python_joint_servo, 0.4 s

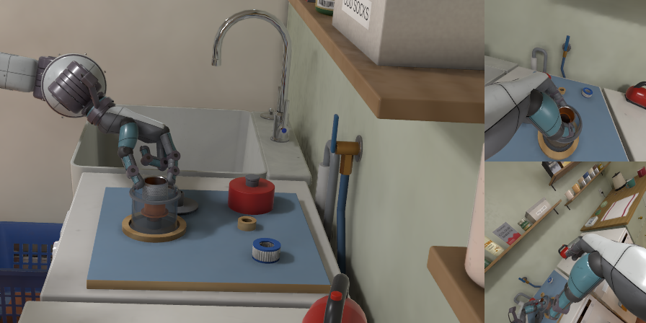R joints 24 60 71 142 76 -84 104, 482 -461 1226, 75 58 -32, 60 -80 -4, 119, tips 21 -14 152, 30 130 154, 6 130 155. L joints 113 17 -74 97 33 -76 120, 859 -197 978, 31 -62 -73, -89 -45 0, 28, tips 21 -23 153, 22 -89 155, 9 -56 79. Torso joints 306. Camera 1003 -1691 1561, 2 94 -34, 100 1 7
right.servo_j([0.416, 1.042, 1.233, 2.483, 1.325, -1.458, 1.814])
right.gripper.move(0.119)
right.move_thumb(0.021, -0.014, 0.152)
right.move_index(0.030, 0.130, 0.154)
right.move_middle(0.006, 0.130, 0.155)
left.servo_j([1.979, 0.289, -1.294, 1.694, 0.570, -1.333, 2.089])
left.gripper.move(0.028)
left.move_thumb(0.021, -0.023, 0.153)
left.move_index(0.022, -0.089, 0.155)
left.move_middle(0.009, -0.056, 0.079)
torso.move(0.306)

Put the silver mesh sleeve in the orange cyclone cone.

left.gripper.move(0.029)
left.move_thumb(0.021, -0.022, 0.153)
left.move_index(0.022, -0.090, 0.155)
left.move_middle(0.009, -0.055, 0.079)
